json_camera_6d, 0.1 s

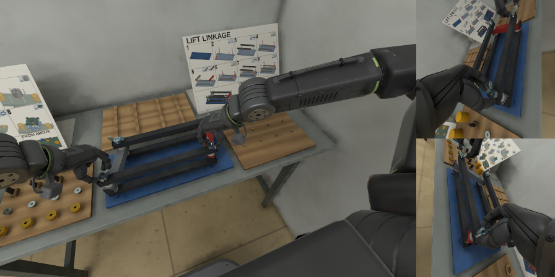R 8 16 526, 2 65 76, -91 -30 28, 23, tips 12 22 105, 20 56 105, 6 58 106, -8 34 56, -18 33 50. L -276 90 462, -1 66 75, -41 68 -61, 23, tips 13 -22 104, 20 -57 105, 5 -57 105, -8 -34 55, -18 -33 50. Base. Head -20 50. Camera 540, 0 -64 -77
{"right": {"position": [0.008, 0.016, 0.526], "rotation": [-0.407, 0.697, -0.590, -0.913, -0.298, 0.278], "gripper": 0.023, "thumb": [0.012, 0.022, 0.105], "index": [0.020, 0.056, 0.105], "middle": [0.006, 0.058, 0.106], "ring": [-0.008, 0.034, 0.056], "little": [-0.018, 0.033, 0.050]}, "left": {"position": [-0.276, 0.090, 0.462], "rotation": [0.914, 0.312, -0.259, -0.405, 0.682, -0.608], "gripper": 0.023, "thumb": [0.013, -0.022, 0.104], "index": [0.020, -0.057, 0.105], "middle": [0.005, -0.057, 0.105], "ring": [-0.008, -0.034, 0.055], "little": [-0.018, -0.033, 0.050]}, "base": [0.000, 0.000, 0.000], "head": [-0.352, 0.869]}

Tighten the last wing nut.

{"right": {"position": [0.004, 0.013, 0.527], "rotation": [-0.793, 0.465, -0.393, -0.609, -0.605, 0.513], "gripper": 0.021, "thumb": [0.013, 0.022, 0.105], "index": [0.020, 0.056, 0.105], "middle": [0.005, 0.056, 0.105], "ring": [-0.008, 0.034, 0.056], "little": [-0.018, 0.033, 0.050]}, "left": {"position": [-0.276, 0.085, 0.463], "rotation": [0.618, 0.601, -0.507, -0.786, 0.467, -0.404], "gripper": 0.022, "thumb": [0.012, -0.022, 0.105], "index": [0.020, -0.056, 0.106], "middle": [0.005, -0.057, 0.105], "ring": [-0.008, -0.034, 0.055], "little": [-0.018, -0.033, 0.050]}, "base": [0.000, 0.000, 0.000], "head": [-0.351, 0.869]}
